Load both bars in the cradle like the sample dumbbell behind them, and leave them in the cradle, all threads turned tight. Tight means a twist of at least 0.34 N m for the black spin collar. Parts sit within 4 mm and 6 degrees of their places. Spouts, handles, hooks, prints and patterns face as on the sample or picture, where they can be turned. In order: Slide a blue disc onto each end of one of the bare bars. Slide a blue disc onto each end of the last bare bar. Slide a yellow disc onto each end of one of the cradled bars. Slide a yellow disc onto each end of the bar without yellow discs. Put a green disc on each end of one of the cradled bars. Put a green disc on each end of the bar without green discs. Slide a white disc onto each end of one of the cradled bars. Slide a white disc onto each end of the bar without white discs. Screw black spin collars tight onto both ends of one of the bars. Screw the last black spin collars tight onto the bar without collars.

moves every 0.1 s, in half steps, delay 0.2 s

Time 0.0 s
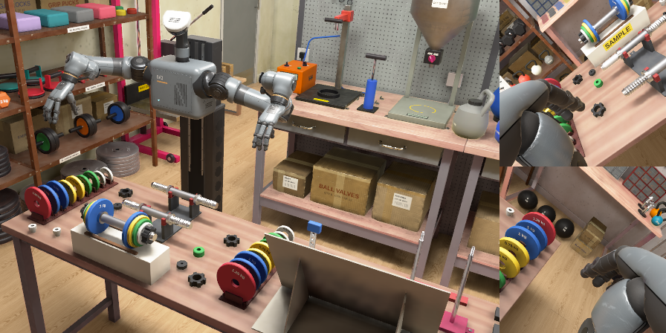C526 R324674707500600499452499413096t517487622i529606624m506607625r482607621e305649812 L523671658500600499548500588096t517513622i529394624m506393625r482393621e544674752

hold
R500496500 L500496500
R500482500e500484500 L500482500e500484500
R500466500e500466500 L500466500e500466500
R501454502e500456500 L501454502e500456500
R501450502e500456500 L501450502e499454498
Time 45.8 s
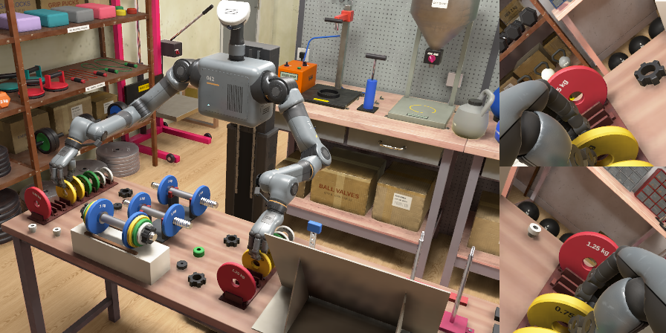C526 R337720651494599490452488413006t516534623i524557625m506557624r487540564e388684759 L518721552494599489547512587006t516465623i524443625m506443624r487460562e571688658

R505444497498496501500r500500497 L494444506498504501500r500499497
R523452492498492501500 L481454515498510501500
R540472482500484500500r500501497 L463470523500516500500
R559486470500474500500 L443486534502524499500t506465482r500499499
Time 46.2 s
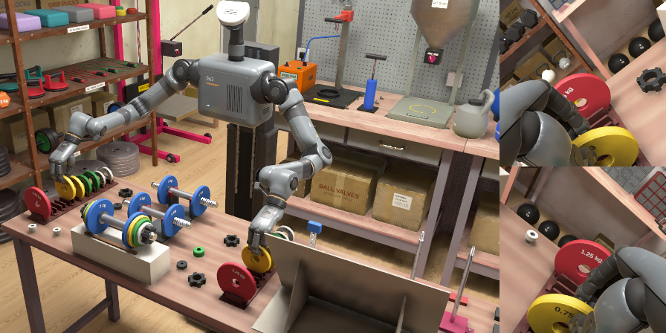C526 R337714651494599490453488412006t516534623i524557625m506557624r487540560e387682759 L517715552494599490548512587006t516465623i524443625m506443624r487460559e572686656

R570490461500468500500 L432488538499532498500
R570492466500466500500r500501499 L434492541500536500500
R563492474500464500500 L443492538500536500500
R555494479500464500500 L453494535500536500500
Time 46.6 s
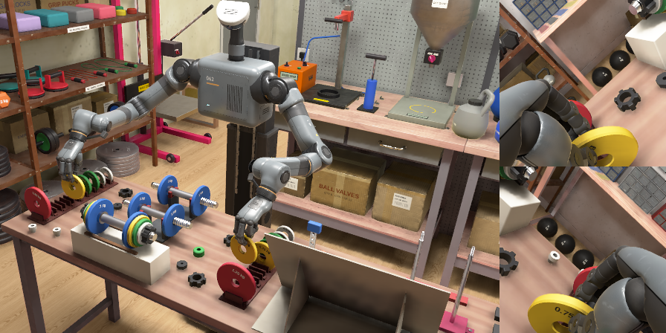C526 R349711644496599489469489406006t516534623i524557625m506557624r487541558e386681757 L505711558493599491563511577006t516465623i524443625m506443624r487458557e572686655

R548492480499464498500 L460494531500536500500
R544496485499464498500 L465494528500536500500
R541494487500464500500 L467494527501536502500
R538494490502462499500 L470494528501536502500
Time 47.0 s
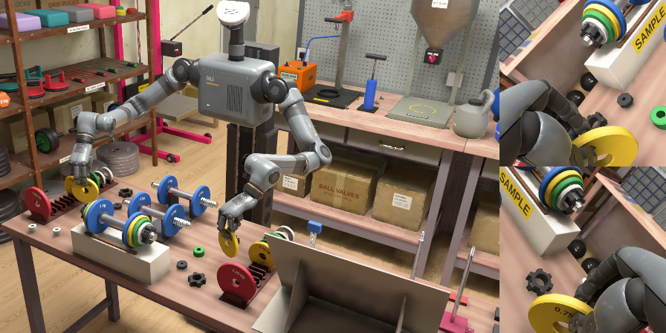C526 R361710639499599489496489401006t516534623i524557625m506557624r487542557e384680754 L494711566492599493581510557006t516465623i524443625m506443624r487458557e570684652

R535492489500462500500 L473494526500536500500
R534494490500464500500 L475494525500538500500
R535496492500464500500 L475496525500538500500
R535496492500464500500 L476496523500536500500
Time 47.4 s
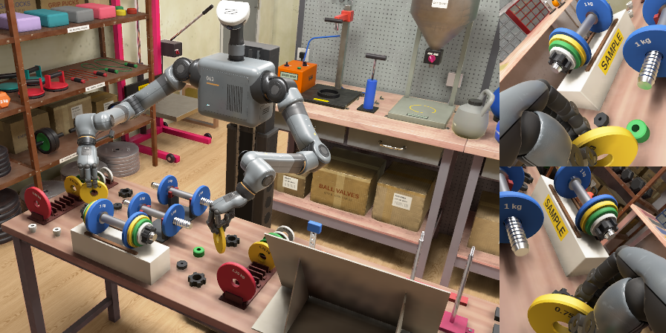C526 R369710635502599490524489403006t516534623i524557625m506557624r487542557e382677749 L487711571491599496594510533006t516465623i524443625m506443624r487458557e568682648

R532496491502464499500 L476494523500536500500
R532494491502464499500 L475494525500536500500
R535494492500464500500 L475494525500536500500
R535494492500464500500 L475494525500536500500
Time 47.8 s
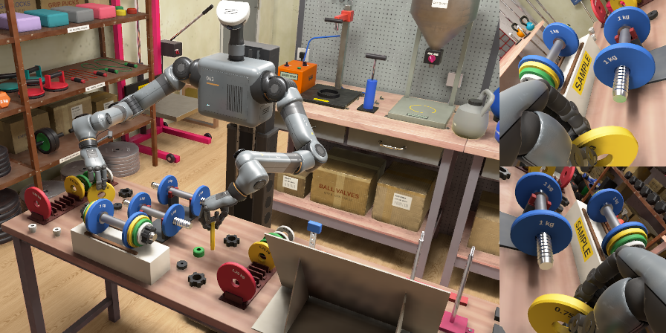C526 R377711633504600491549490413006t516534623i524557625m506557624r487542557e381676743 L481712576490600499599510506006t516465623i524443625m506443624r487458557e564680644

R534494490500462500500 L475494525500536500500
R534494490500464500500 L475496525500536500500
R532494491502466499500 L476496523499536498500
R527494494502470499500 L479494521499530498500
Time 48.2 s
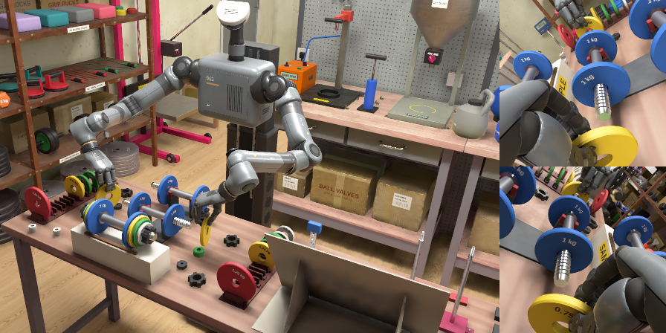C526 R384711631506600493571491430006t516534623i524557625m506557624r487542557e382674735 L476712581491600502597509478006t516465623i524443625m506443624r487458557e558678640

R525496495500474500500 L483494519502524499500
R517494497500482500500 L490494515502518499500
R511492499500490500500 L494494510500510500500
R505494502 L497494504498504501500
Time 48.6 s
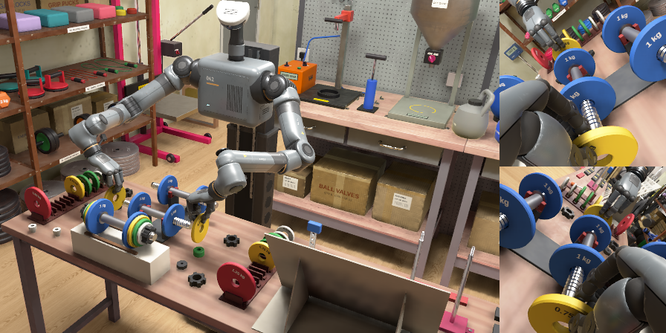C526 R390711629508600495585491449006t516534623i524557625m506557624r487542557e383673727 L471712585493600504590508457006t516465623i524443625m506443624r487458557e552676636

R504494503
L502492503500500500500
hold
L503494501
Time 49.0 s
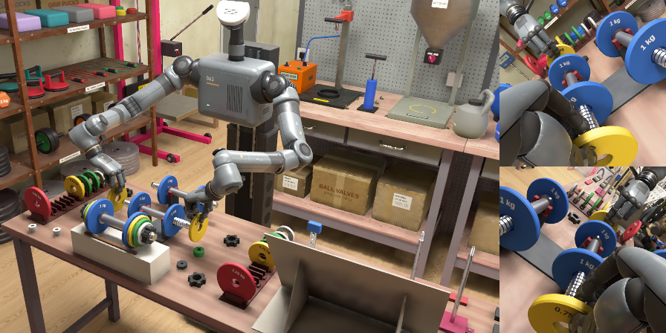C526 R391711628508600496588491453006t516534623i524557625m506557624r487542557e384672725 L470712586493600504587508452006t516465623i524443625m506443624r487458557e550676635

hold
hold
R502492503
Rt506535483i498479490r500501499
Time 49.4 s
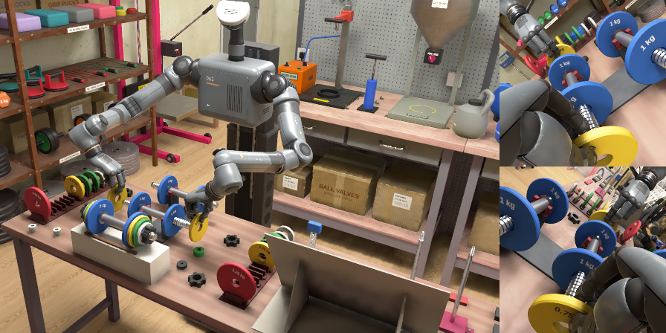C526 R391711628508600496587491452006t516534623i524557625m506557624r487542557e384672725 L470712586493600505587508452006t516465623i524443625m506443624r487458557e550676635

hold
hold
R507500501 L495496507
R514504497499500503500 L490500510501500502500
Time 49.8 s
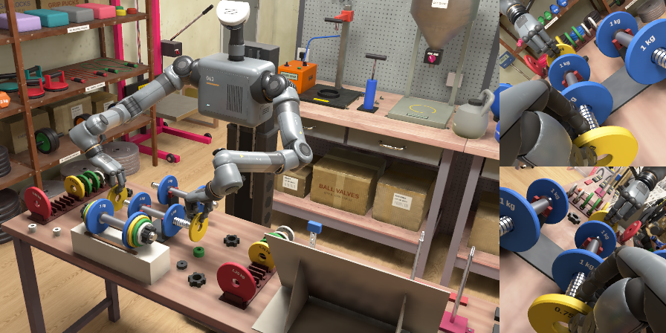C526 R391711629508600496587491452006t516534623i524557625m506557624r486543556e383672725 L470712586493600505587508452006t516465623i524443625m506443624r487458557e550676635

R524506494 L483500514
R528506489 L479500516501498502500
R528502489 L476496518
R526496490 L477494517t507465482i498519491r500499499
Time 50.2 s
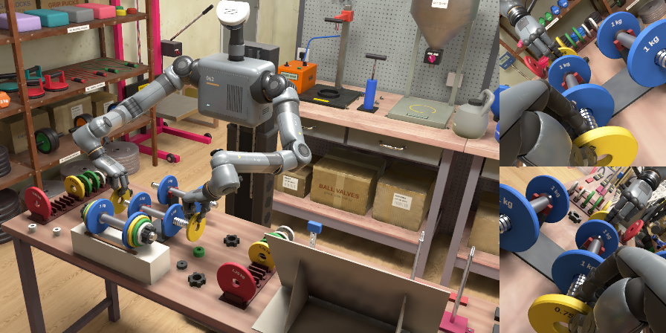C526 R395713627507600496588492452006t516534623i524557625m506557624r486543556e384673725 L467713588492600505587509452006t516465623i524443625m506443624r487458557e549677636

R530494488499500498500 L475492516499500503500
R535496485498500497500 L471494518500500504500
R529496486498500497500 L473492517503500505500
R521496493498500497500 L483492514503500505500
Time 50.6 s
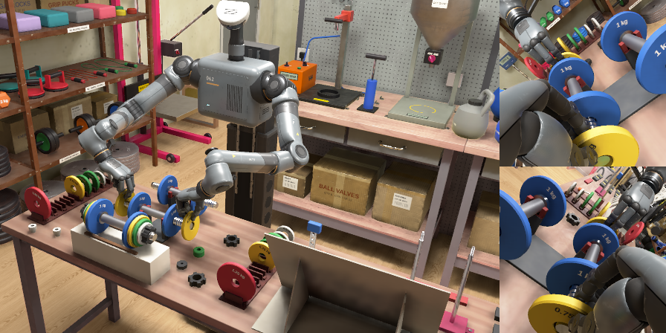C526 R401714624508600495587491452006t516534623i524556625m506557624r486543556e386674723 L461714591491599505588510453006t517465623i524442625m506443624r486457556e547678636

R512496498
L498492505
hold
hold
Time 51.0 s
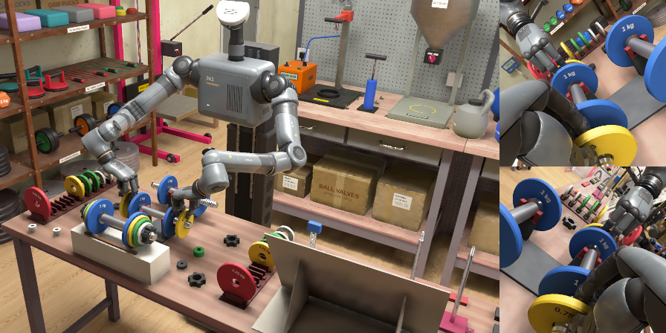C526 R404714622510599495587489452006t516534623i524556625m506557624r486543556e388675721 L458714593488599507587513453006t517465623i524442625m506443624r486457556e545679637

hold
Rt506534484i498480491m500484491 Lt505467484m500516491
R502502503t503517494i499490496m500492496 L502498503t502483494i499510496m500508496
Rt500499500i500501500m500499500 Lt501500500i500499500m500500501
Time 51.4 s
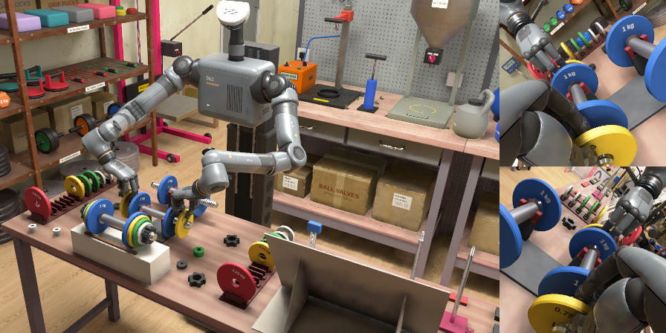C526 R404714622510599495587489452006t516534623i524556625m506557624r486543556e388675721 L457714593488599507587513453006t517465623i524442625m506443624r486457556e545679637

R502502503500500500500m500501500 Lt500501500m500499500
R501504502t500499500i500501500m500502500 Lt500501500i500498500m500498500
Rt500499500i500502500m500503500 Lt500501499i500498500m500498499
Rt500498500i500503500m500504500 Lt500502499i500497499m500497499
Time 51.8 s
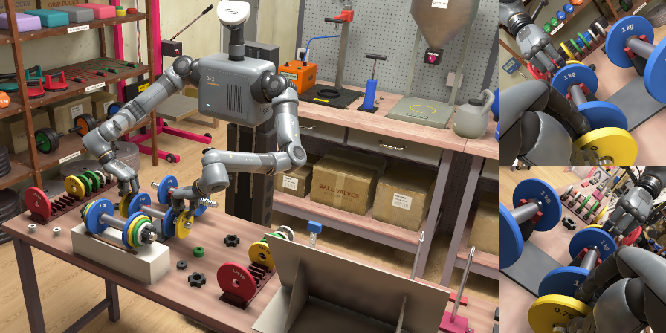C526 R404714622510599494587488452010t516531623i524558625m506557624r486543556e388675721 L458714593488599507587514453010t517468624i525440625m506442625r486457556e545679637

Rt500492500i501510500m500511500r500498504 Lt500508500i501492500m500490500r500502504
R502498499t501488500i501514500m500518500r500499505 L500498500t500512501i501488500m500483500r500501505
R502486499t501491500i501511500m500518500r500499505 L500488500t500509501m500482500r500501505
R503472498t500496500m500518501r500499506 L500474500m500486499r500501506
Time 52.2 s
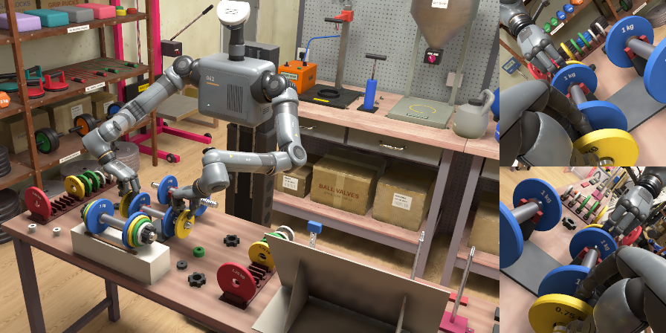C526 R404714622510599494587488452021t516526623i525565625m506563623r487542558e388675721 L458714593488599507587514453021t517473623i525435625m506436624r487458558e545679637

R504464500500504500500m500515501 L500466500502498499500m500489500r500501505
R502464499502508499500m500512501r500499504 L502466499502492499500r500501504
R496476500504518495500m500504501 L505476497504482500500m500500501
R492488502506526494500m500497501 L507488496509474500500m500506501
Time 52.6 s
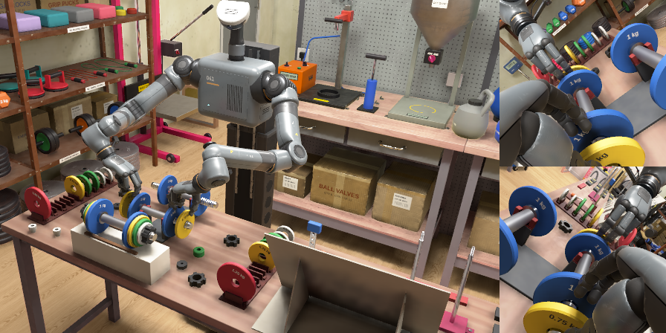C526 R404708623511599494586488450040t516520623i526573625m506579624r487541565e387674722 L458708593488599507588514455039t517480624i526427625m506420623r487460565e546678636

R490498506505532493500m500492501 L509496495511470499500m500507501
R489498504505536493500m500493500 L508498493511466499500
R489500504505536493500m500495500 L509500495511464499500
R490500506505534493500 L510500494508466498500m500501500
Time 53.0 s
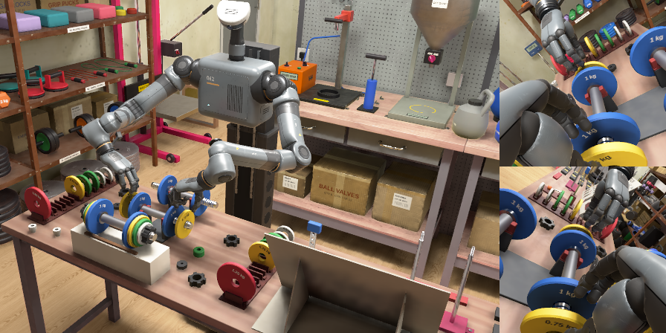C526 R403706623514599496573486433038t516520623i526573625m506576625r487540566e386675725 L459706592487599511595515474037t517480624i526427625m506425625r487460566e549679637

R490500506507536492500 L510502492508466498500
R489498504507536492500 L508502493511464499500
R489500504505534493500e497506527 L509500495511466499500
R490500506505536493500 L509498495511466499500
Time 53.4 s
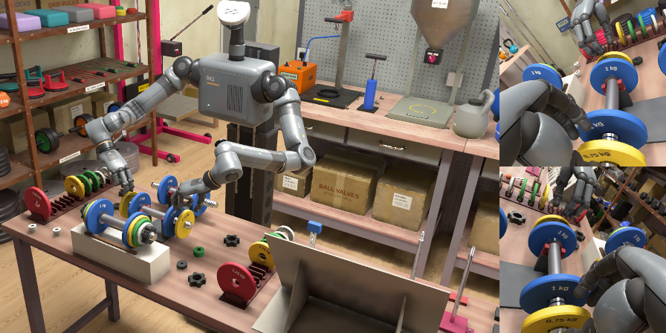C526 R401706624519598496552486415037t516520623i526573625m506573625r487540566e385678732 L461706591485598514599515502037t517480624i526427625m506427625r487460566e554682641

R491500505505536493500 L509500495511464499500
R491500505505536493500 L509500495511464499500
R489500504507534492500 L509500495509466500500
R489502504506534490500 L509502495511466499500
